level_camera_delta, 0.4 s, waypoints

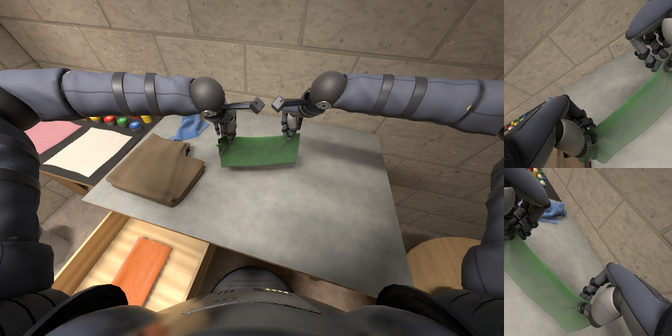R 117 378 435, 0 100 -2, -26 1 96, 4, tips 16 28 124, 21 47 124, 8 48 126, -13 47 122, -27 49 109. L -68 378 417, 0 100 -1, -7 -1 -100, 2, tips 16 -31 124, 22 -48 125, 2 -47 126, -12 -47 122, -27 -49 109. Base. Head 0 53. Camera 1367, 0 80 61, 100 0 0

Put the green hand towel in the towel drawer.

R480456430496500500496t503533487i497483491m497489494r500500500l500500500 L479456431496501499498t503468487i497519490m503510494r500500500l500499500 B500500500 E499500
